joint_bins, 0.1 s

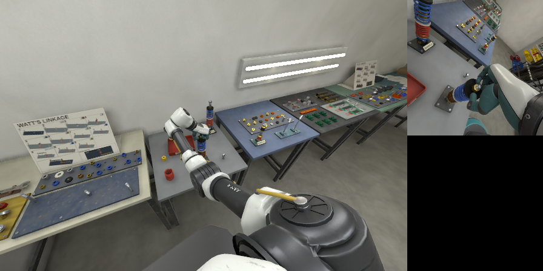R joints 44 0 57 -38 -105 91, 555 -341 242, 0 0 -100, -17 -98 0, 15, tips 17 26 107, 17 68 108, 7 43 74, -10 40 66, -21 39 59. Torso joints 438. Base. Head -32 43. Camera 63 -47 807, 62 -39 -68, -53 -85 0

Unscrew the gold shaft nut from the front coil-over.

127 128 130 128 129 124 21 128 128 128 128 128 128 128 128 128 128 128 128 128 128 128 128 128 128 128 128 128
